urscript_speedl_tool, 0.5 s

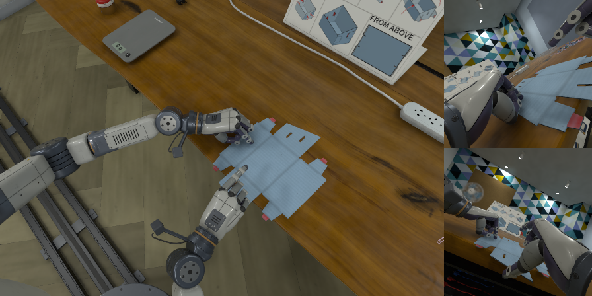R -33 717 287, 38 57 73, 45 -80 39, 71, tips 15 -12 123, 15 105 124, 6 44 74, -10 40 66, -22 38 60. L 7 749 431, 67 74 -12, -75 66 -7, 0, tips 21 -44 80, 17 -50 125, 6 -43 74, -10 -40 66, -22 -39 60. Camera 758, -8 87 48, 100 9 0

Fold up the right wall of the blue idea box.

speedl(in_tool([0.005, 0.097, -0.015, 0.05, -0.01, 0.00]), a=5) # right
rq_move(65) # right
set_thumb([0.000, 0.000, 0.000]) # right
set_index([0.000, 0.000, 0.000]) # right
set_middle([0.000, 0.000, 0.000]) # right
set_ring([0.000, 0.000, 0.000]) # right
set_little([0.000, 0.000, 0.000]) # right
speedl(in_tool([0.001, 0.000, 0.001, 0.00, 0.00, 0.00]), a=5) # left
rq_move(255) # left
set_thumb([0.000, 0.000, 0.000]) # left
set_index([0.000, 0.003, -0.001]) # left
set_middle([0.000, 0.000, 0.000]) # left
set_ring([0.000, 0.000, 0.000]) # left
set_little([0.000, 0.000, 0.000]) # left
